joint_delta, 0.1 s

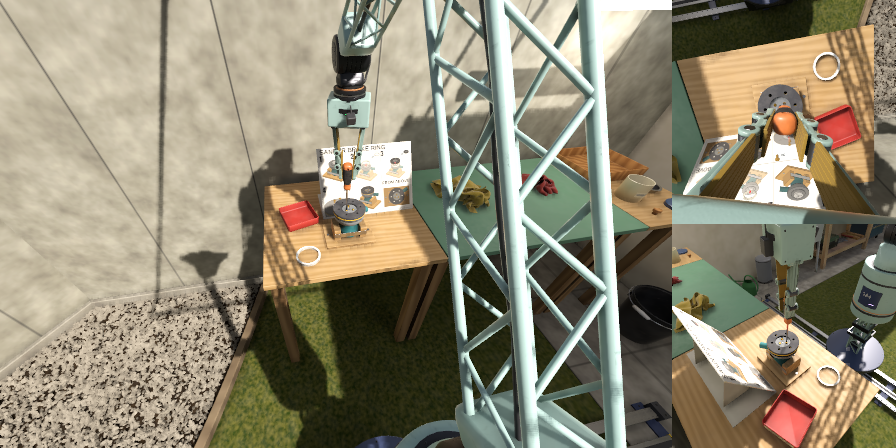R joints -1 33 93 0 54 -162, 828 9 309, -1 -1 -100, 30 95 -1, 31. Torso joints 162. Base. Camera 62 194 778, 73 -14 -67, -19 -98 0

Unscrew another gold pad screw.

R502494501505499538491 B500500500
